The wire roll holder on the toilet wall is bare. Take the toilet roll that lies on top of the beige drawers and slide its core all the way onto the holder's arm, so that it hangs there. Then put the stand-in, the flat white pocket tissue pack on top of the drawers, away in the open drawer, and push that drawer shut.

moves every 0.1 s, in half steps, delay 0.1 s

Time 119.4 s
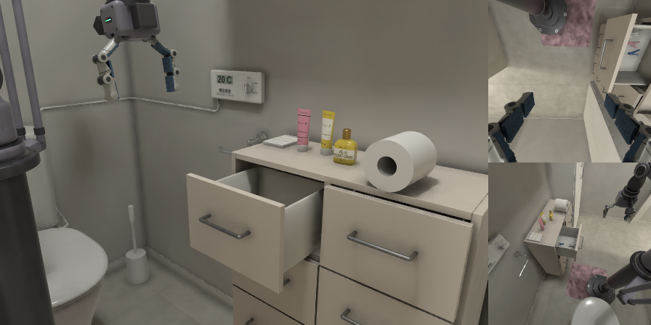C518 R458518405511599491567499574106

hold
R510502501502504499500
R525504503503510498500
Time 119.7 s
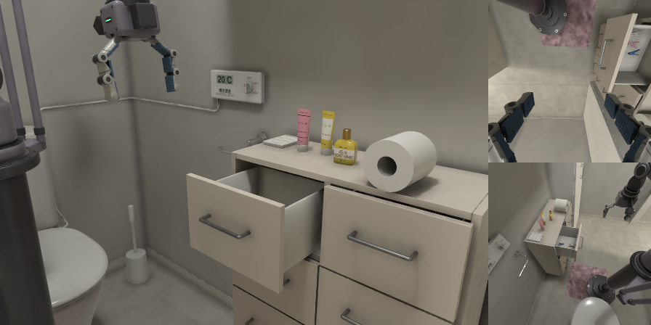C518 R458518404511599491567499574106

R546508507508520498500
R566510512510528497500
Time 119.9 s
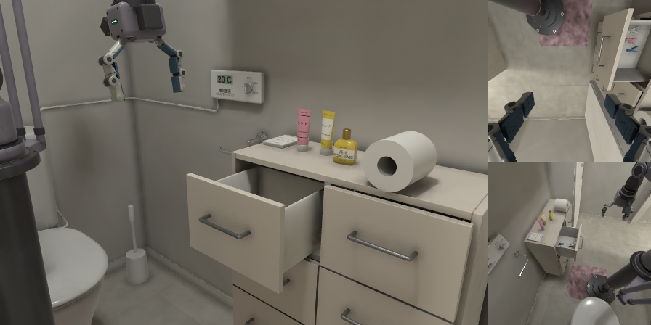C518 R461519405512599492569498572106

R583514513513536495500
R594516516515540493500
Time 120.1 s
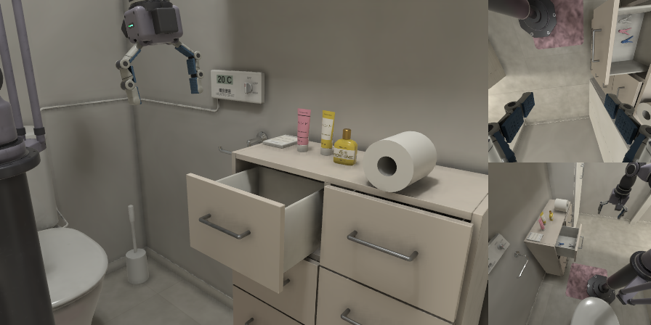C518 R468520406512599494576494565106

R603516515516542495500
R606516518517544494500
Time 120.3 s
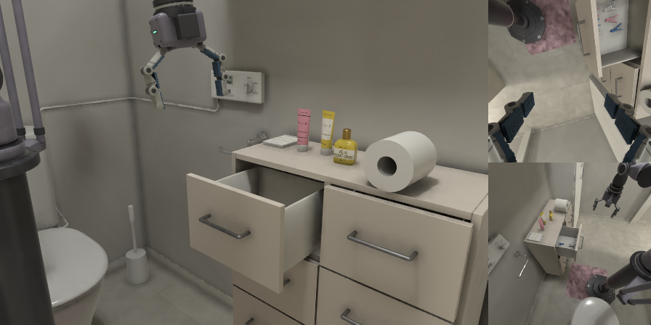C518 R480522408514599498587488548106

R606518518519544496500
R605518519519542496500
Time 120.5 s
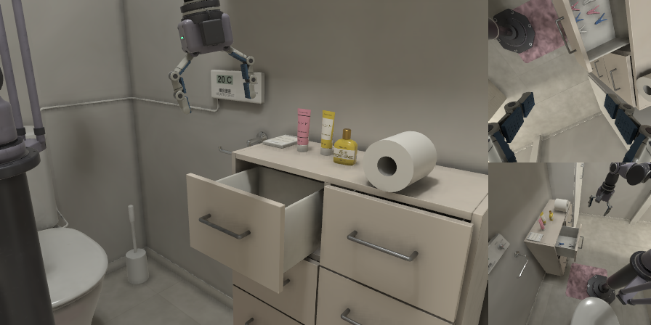C518 R492524410516599502593484532106

R604516517519542496500
R605516516518542499500
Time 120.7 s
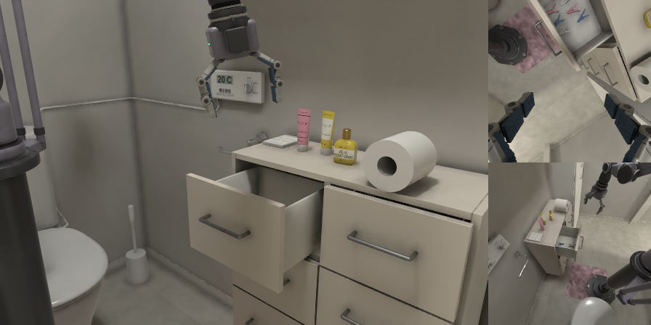C518 R503526412518598506597481516106

R606518518518542499500
R606518518520542498500
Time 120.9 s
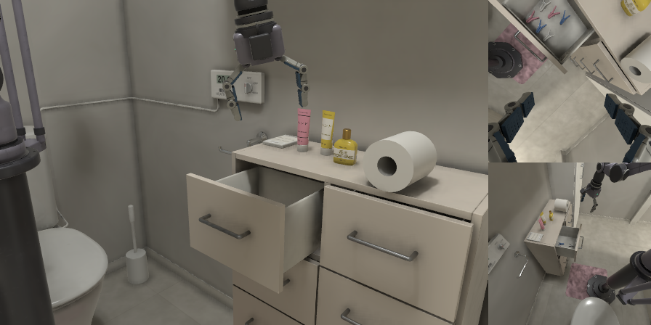C518 R515528413519598510598481499106

R606518518521542499500
R606516518522542501500
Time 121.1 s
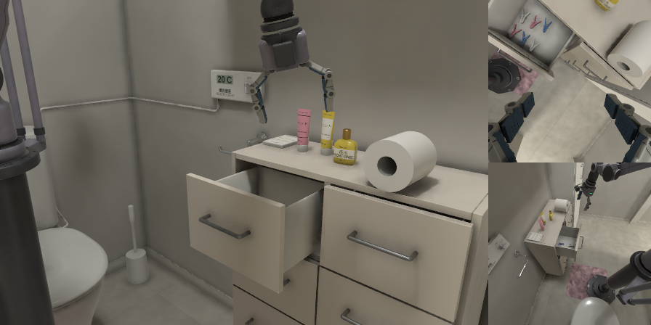C518 R526530415522597513597481482106

R605516519522542501500
R605516516520542502500
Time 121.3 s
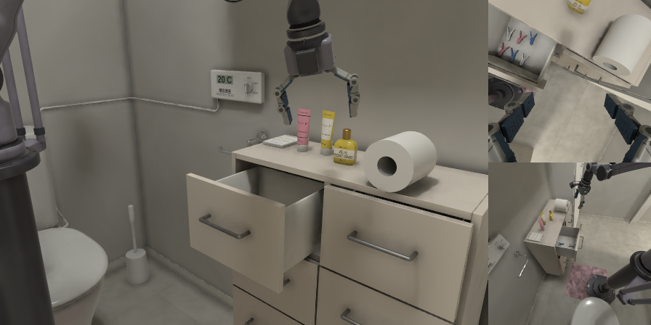C518 R538532417523596517593484466106

R603516515520540502500
R601516516520540502500
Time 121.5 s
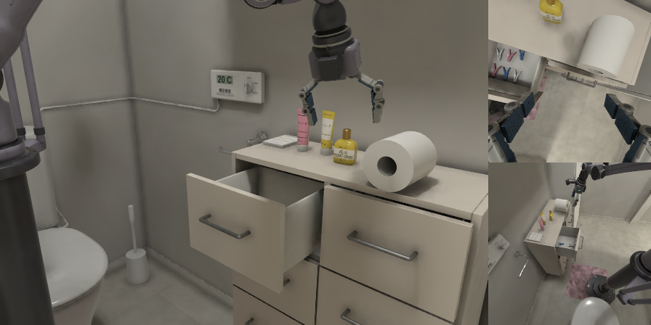C518 R546533418525595520588487454106

R591514515520536502500
R577512512517530501500
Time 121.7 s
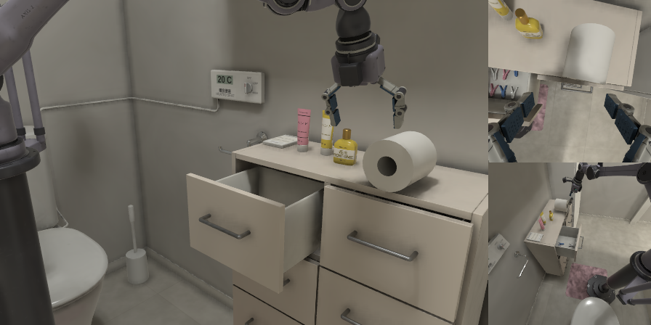C518 R560535420527593524578493438106

R559510509513522502500
R539506507507514500500
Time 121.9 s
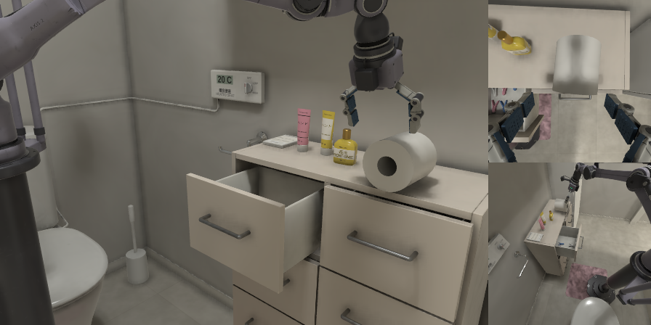C518 R567537421529592526571498430106

R521502504504508500500
R508500502
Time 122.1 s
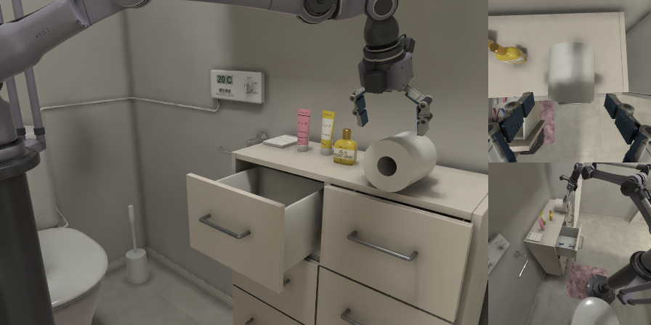C518 R571537422529592527568500427106

hold
hold
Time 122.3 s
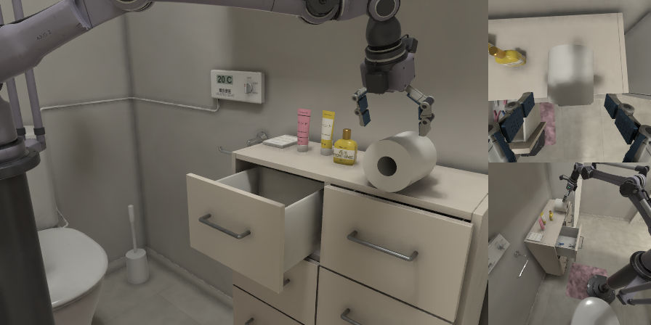C518 R571537422530592527568500426106

R507522503
R512546509
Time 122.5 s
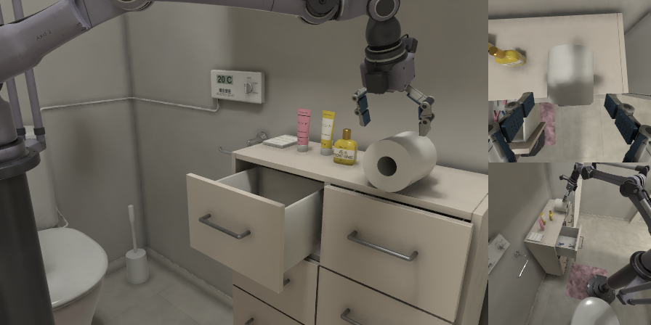C518 R571538422530591527568500426106

R515554514
R515552514
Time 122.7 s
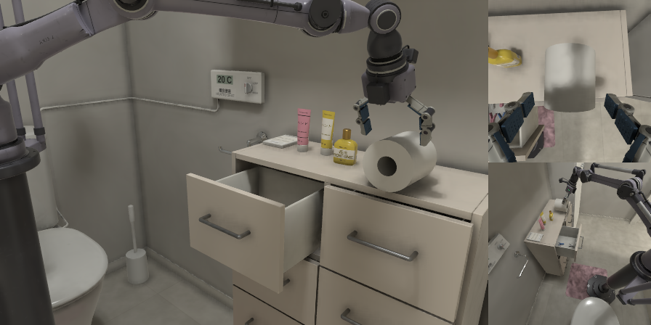C518 R573542423530591527568500427106

R515548514
R515544514
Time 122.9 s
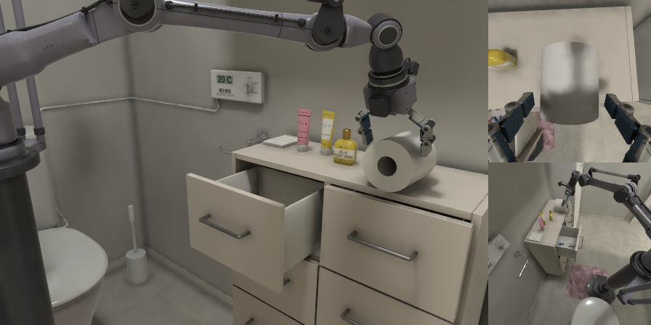C518 R575549425530591527568500427106

R513542513
R511534510
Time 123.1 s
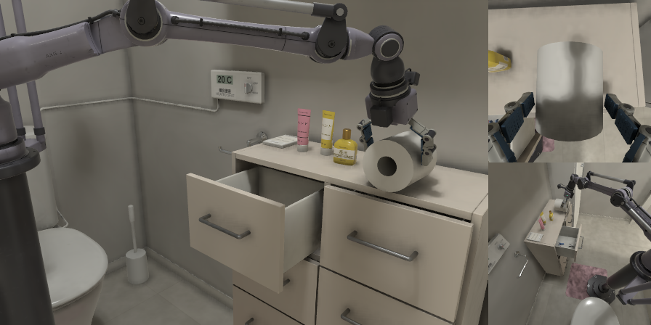C518 R576552426530591527568500427106

R506520506
hold
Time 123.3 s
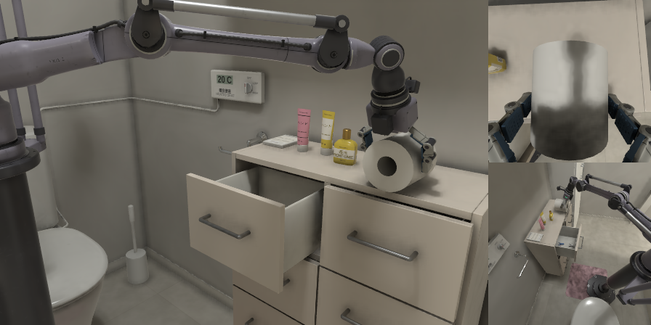C518 R577557427530591527568500427106

hold
R500498500500500500486
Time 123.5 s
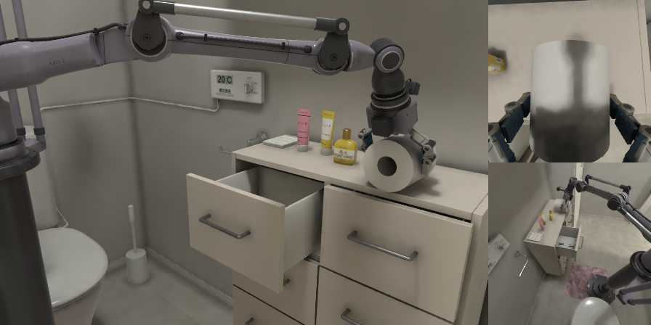C518 R577557427530591527568500427106

hold
hold
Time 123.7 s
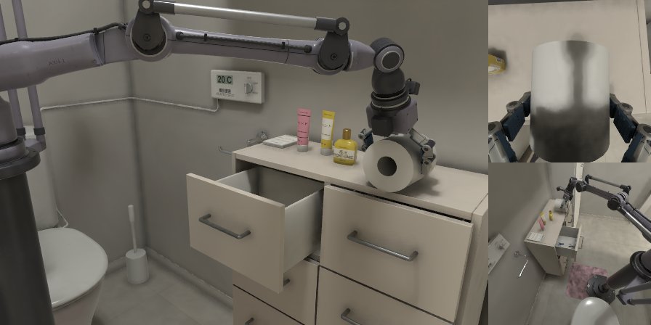C518 R577557427530591527568500427104

hold
hold
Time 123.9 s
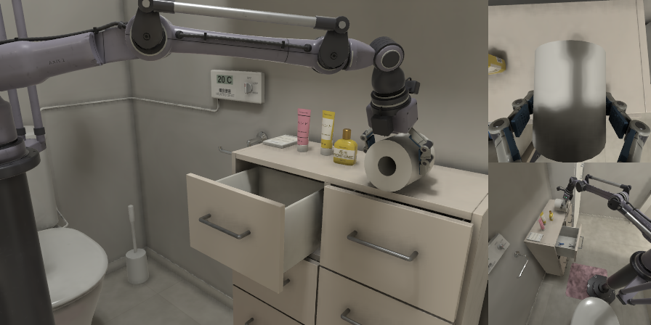C518 R577557427530591527568500427095

hold
R499480498
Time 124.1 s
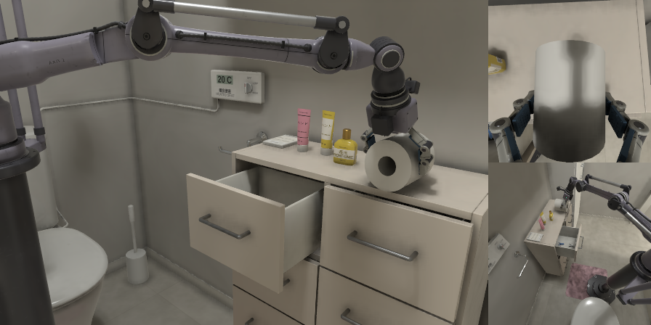C518 R577557427530591527568500427094

R493456497500498500500
R481436500501496497500
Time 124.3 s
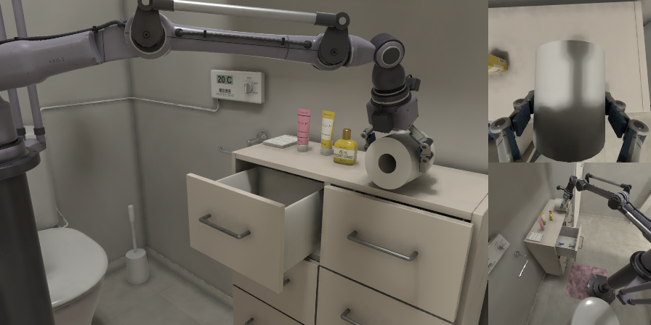C518 R577554427530591527568500427094

R466434509501494497500
R441460531499488494500
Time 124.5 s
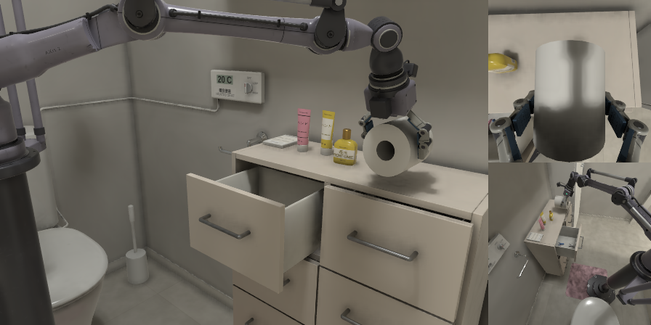C518 R575547427530591528569499428094

R418488549498482492500
R404504558497478490500
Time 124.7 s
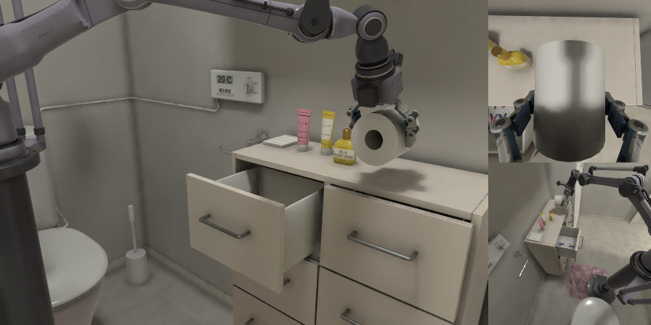C518 R568544431531590529573497432094

R403506556497478490500
R406508557498476492500
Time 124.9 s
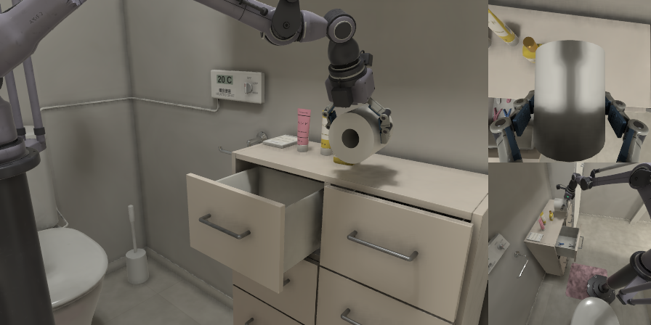C518 R557544437532590531578493438094

R407508558498476492500
R405508559498474492500
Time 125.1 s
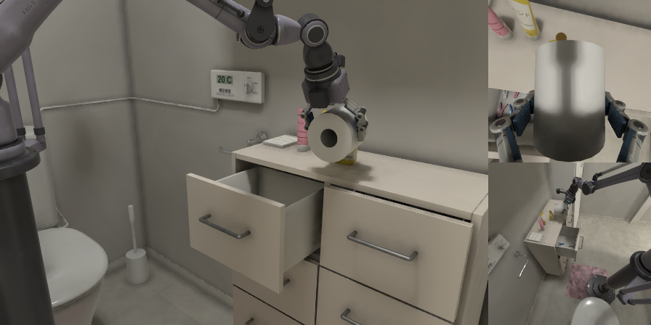C518 R550545442533589532582491443094

R404508558498474492500
R407508558498474492500
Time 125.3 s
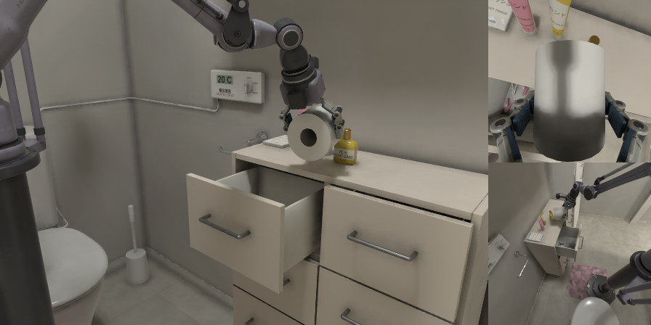C518 R537546450533588535587486453094

R407508558497474490500
R406508557498474489500
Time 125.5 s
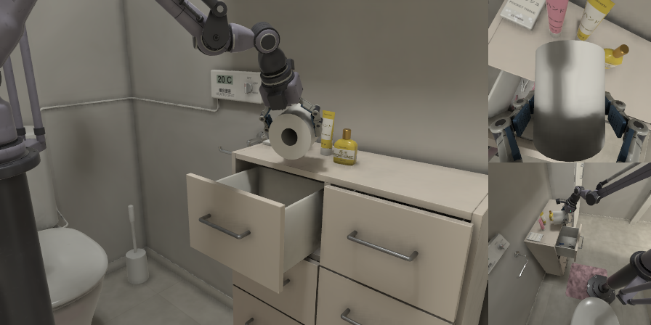C518 R527547456532587537591482462094

R404508558499472491500
R405508559499470491500
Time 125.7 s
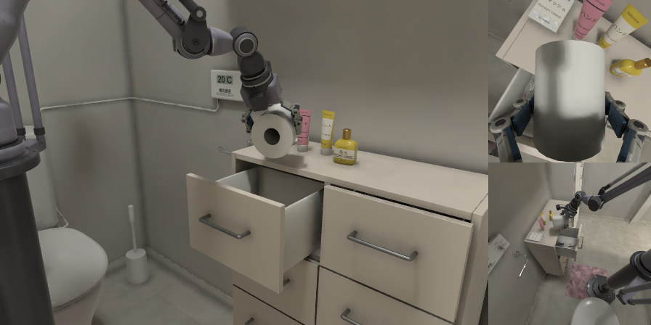C518 R516548462532586539593478471094

R405508559499470491500
R404508558499470491500
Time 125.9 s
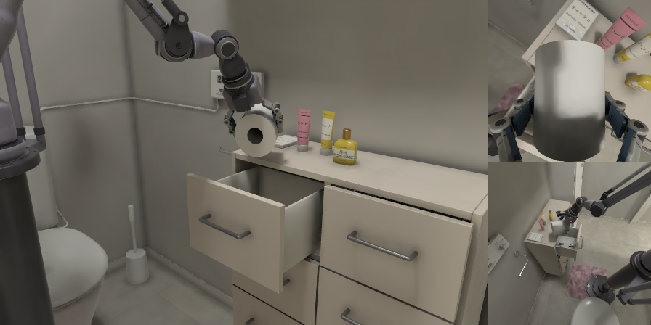C518 R506549469531585542595475482094

R404508558499468491500
R406510557501468490500
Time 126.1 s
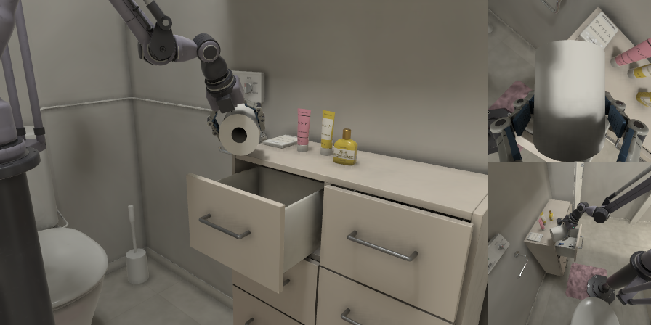C518 R498550474530584545595472490094

R408512560501468490500
R411516565500466488500
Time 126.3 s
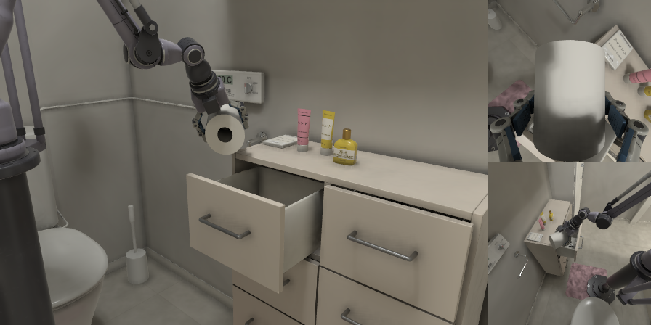C518 R486551481527583549594467504094

R417524571500464488500
R430534577501466490500
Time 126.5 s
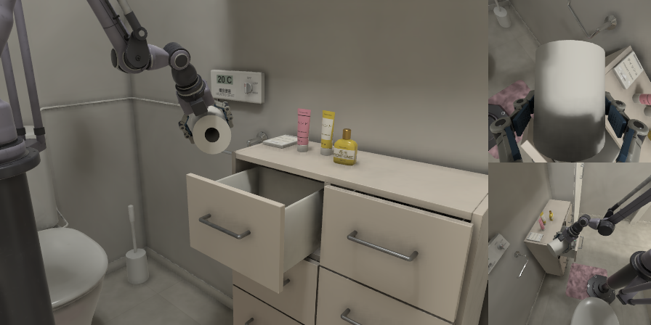C518 R476553489524582552591463516094

R442542582501468490500
R455552585503470489500
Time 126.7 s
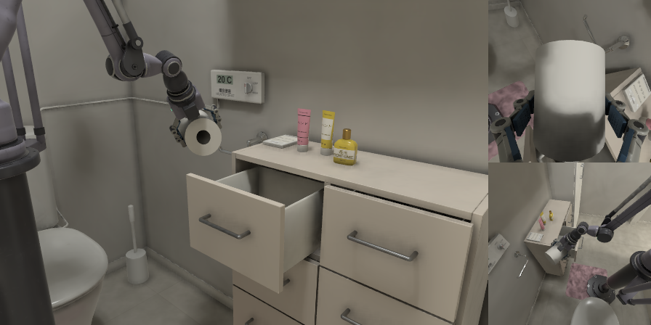C518 R469557497521581555587459527094

R468558587504472491500
R481564589502476492500
